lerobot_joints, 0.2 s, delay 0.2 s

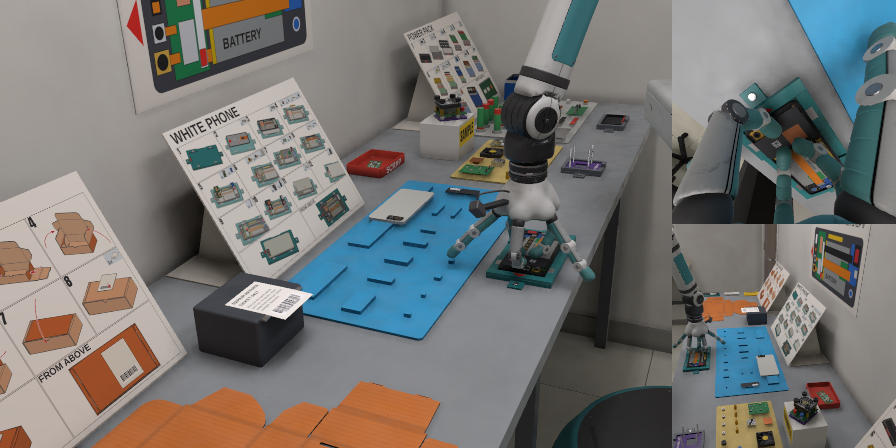R joints -33 33 124 1 23 142, 409 230 19, 0 0 -100, -32 -95 0, 21, tips 0 -19 132, 113 -37 129, 10 15 132, -11 15 132, -109 -35 132. Torso joints 705. Base. Camera 519 1361 576, 16 -90 -39, -99 -15 -6
{"j1.pos": -33.1, "j2.pos": 32.7, "j3.pos": 124.3, "j4.pos": 0.5, "j5.pos": 23.1, "j6.pos": 141.6, "grip.pos": 13, "thumb_x.pos": 0.0, "thumb_y.pos": -18.5, "thumb_z.pos": 131.8, "index_x.pos": 112.5, "index_y.pos": -36.6, "index_z.pos": 129.2, "middle_x.pos": 10.4, "middle_y.pos": 14.8, "middle_z.pos": 131.9, "ring_x.pos": -11.3, "ring_y.pos": 15.4, "ring_z.pos": 132.0, "little_x.pos": -109.4, "little_y.pos": -35.2, "little_z.pos": 132.4, "t1.pos": 705.0, "forward.pos": 0.0, "left.pos": 0.0, "turn_left.pos": 0.0}

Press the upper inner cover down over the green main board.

{"j1.pos": -33.1, "j2.pos": 33.8, "j3.pos": 124.0, "j4.pos": 0.5, "j5.pos": 22.3, "j6.pos": 141.6, "grip.pos": 14, "thumb_x.pos": 0.0, "thumb_y.pos": -19.5, "thumb_z.pos": 132.7, "index_x.pos": 112.4, "index_y.pos": -37.0, "index_z.pos": 129.3, "middle_x.pos": 11.5, "middle_y.pos": 14.9, "middle_z.pos": 132.2, "ring_x.pos": -11.3, "ring_y.pos": 15.8, "ring_z.pos": 132.3, "little_x.pos": -112.7, "little_y.pos": -36.1, "little_z.pos": 129.0, "t1.pos": 704.6, "forward.pos": 0.1, "left.pos": 0.1, "turn_left.pos": 0.0}
